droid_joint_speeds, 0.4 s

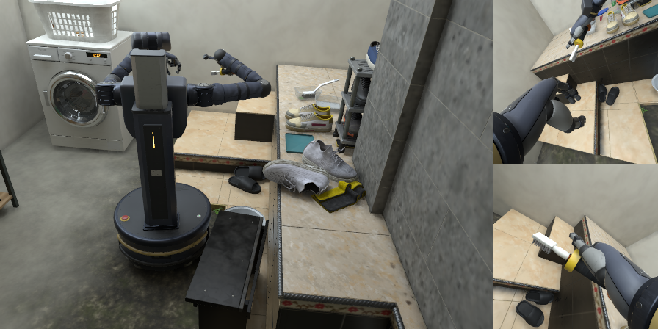R joints 83 73 -61 122 53 -94 65, 518 -377 833, 17 -12 -98, 89 -42 20, 0, tips 65 96 79, 22 51 88, 5 47 83, -12 44 78, -29 46 70. L joints 77 10 -42 80 84 -88 -11, 543 -54 855, -10 -18 -98, -26 95 -14, 34, tips 15 -22 124, 24 -71 126, 7 -71 125, -10 -40 66, -21 -39 60. Torso joints 398. Base. Camera -1636 -194 1564, 84 -13 -53, -12 -99 6

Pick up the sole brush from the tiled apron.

[0.00, 0.00, 0.00, 0.00, 0.00, 0.00, 0.00, 1.00, 0.000, 0.000, 0.000, 0.000, 0.000, 0.000, 0.000, 0.000, 0.000, 0.000, 0.000, 0.000, 0.000, 0.000, 0.000, 0.00, 0.00, 0.00, 0.00, 0.00, 0.00, 0.00, 0.64, 0.000, 0.000, 0.000, 0.000, 0.000, 0.000, 0.000, 0.000, 0.000, 0.000, 0.000, 0.000, 0.000, 0.000, 0.000, 0.000, -0.038, 0.001, -0.088]
